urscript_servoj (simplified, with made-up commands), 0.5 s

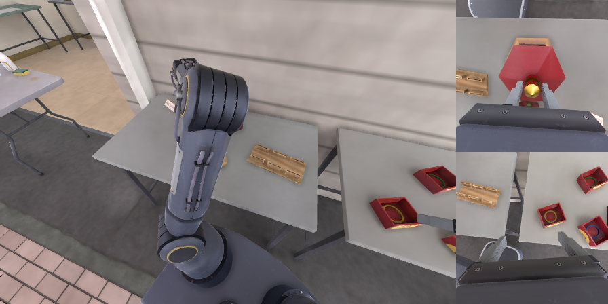R joints 15 -9 -2 106 2 56 -46, 408 -328 279, 46 21 -86, 41 -91 0, 110. L joints -38 35 -93 91 23 74 137, 394 425 212, 0 0 -100, -17 99 0, 39. Torso joints 426. Camera 35 42 674, 53 34 -78, 55 -84 0
right: servoj([0.2552, -0.1611, -0.0336, 1.8445, 0.0322, 0.9695, -0.8096])
right: rq_move(0)
left: servoj([-0.6657, 0.6039, -1.6191, 1.5882, 0.4025, 1.2989, 2.3851])
left: rq_move(164)
set_torso([0.426])

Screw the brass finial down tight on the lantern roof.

left: servoj([-0.6595, 0.6351, -1.6457, 1.5847, 0.4387, 1.3129, 2.4980])
left: rq_move(255)
